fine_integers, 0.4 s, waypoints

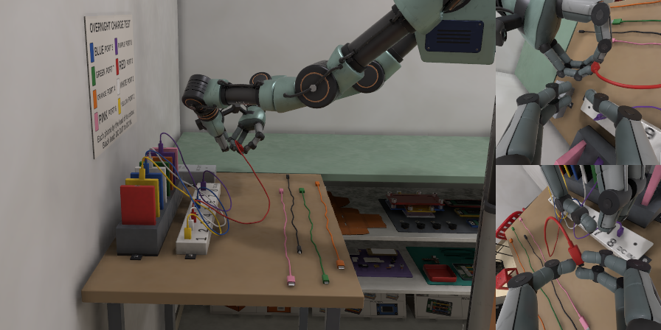R 588 3 1004, -3 71 -70, 90 -29 -34, 3, tips 0 -12 130, 12 12 131, -12 3 129. L 636 31 1035, 5 -72 -69, -58 54 -60, 19, tips 0 19 146, 12 -18 146, -12 -18 146. Base. Camera -5 1410 1398, 37 -89 -27, -92 -38 1
58784,300,100425,-20349,-12810,-5007,250,0,-1184,12983,1152,1240,13123,-1151,311,12854,63630,3137,103453,8615,-25821,11219,1949,0,1902,14553,1152,-1752,14639,-1151,-1763,14643,0,0,0

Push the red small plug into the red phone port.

58778,284,100433,-20350,-12814,-5003,0,0,-772,12766,1152,450,12721,-1152,361,12891,61340,3032,103319,9380,-25669,12252,2022,0,1897,14558,1152,-1788,14650,-1151,-1799,14654,0,0,0
